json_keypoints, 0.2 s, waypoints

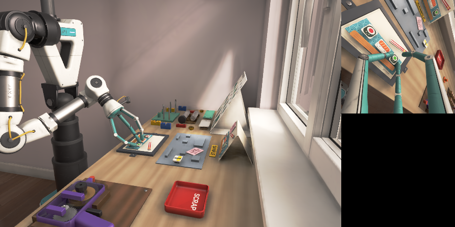R 411 -21 32, 68 -1 -73, 35 -87 34, 29, tips 0 -22 199, 17 10 199, -18 10 199. Base. Camera 871 -794 395, -36 89 -27, 93 38 -1
{"arm": {"points": [329.6, -20.1, 119.9, 402.9, 0.1, 23.9, 420.0, -42.7, 40.4], "thumb": [0.0, -22.3, 198.8], "index": [17.1, 9.6, 198.8], "middle": [-18.0, 10.4, 198.8]}, "base": [0.0, 0.0, 0.000]}

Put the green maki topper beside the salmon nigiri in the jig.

{"arm": {"points": [329.5, -19.9, 121.8, 401.5, 3.7, 24.5, 421.4, -46.3, 43.8], "thumb": [0.0, -25.0, 199.2], "index": [21.0, 12.1, 199.8], "middle": [-21.3, 12.3, 199.6]}, "base": [0.1, 0.2, 0.000]}
